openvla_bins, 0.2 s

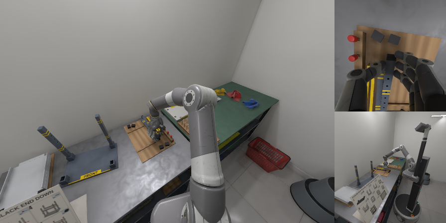R -80 196 910, 3 86 52, -77 35 -53, 23, tips 0 -23 175, 30 20 178, 0 24 177, -30 20 178. Base. Camera 805, 0 -77 -64

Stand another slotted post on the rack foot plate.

124 130 126 128 128 128 14 128 127 128 128 128 128 128 129 129 128 129 128 128 128 128
